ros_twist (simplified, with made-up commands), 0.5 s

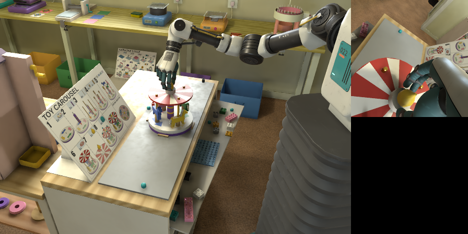R 468 -478 1006, 0 0 -100, 52 85 0, 36, tips 16 21 124, 23 72 126, 6 72 125, -10 41 66, -21 39 60. Base. Camera 601 655 1652, -11 -81 -58, -99 13 0

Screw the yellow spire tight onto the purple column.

twist: {linear: {x: 0.002, y: 0.003, z: 0.000}, angular: {x: 0.02, y: -0.01, z: 0.46}}
gripper: {position: 0.036}
thumb: {thumb_x: 0.000, thumb_y: 0.000, thumb_z: 0.000}
index: {index_x: 0.000, index_y: 0.000, index_z: 0.000}
middle: {middle_x: 0.000, middle_y: 0.000, middle_z: 0.000}
ring: {ring_x: 0.000, ring_y: 0.000, ring_z: 0.000}
little: {little_x: 0.000, little_y: 0.000, little_z: 0.000}
cmd_vel: {linear: {x: 0.000, y: 0.000}, angular: {z: 0.000}}
